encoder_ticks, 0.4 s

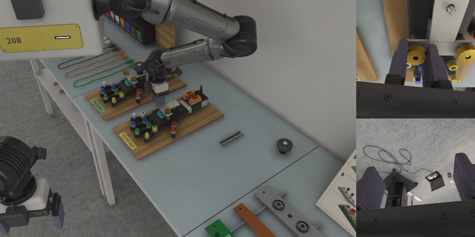R joints 69 13 -76 89 69 -98 72, 518 13 336, 0 0 -100, 0 100 0, 94. L joints -12 66 -109 125 -32 -66 43, -136 305 97, 0 0 -100, 94 34 0, 23. Torso joints 543. Base. Camera 936 260 958, -74 8 -67, 12 99 -1
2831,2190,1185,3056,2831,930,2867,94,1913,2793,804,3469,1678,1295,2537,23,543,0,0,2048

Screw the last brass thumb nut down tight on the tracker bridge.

2833,2191,1186,3058,2833,928,2868,94,2029,2769,663,3471,1684,1260,1954,0,540,0,0,2048
